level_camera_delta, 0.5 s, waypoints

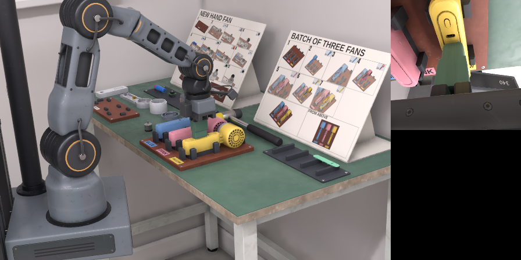R -24 614 1638, 0 100 0, 51 0 -86, 0. Base. Camera 688, -2 35 94, 100 6 0

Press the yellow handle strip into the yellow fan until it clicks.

R477427504500500500547 B500500500
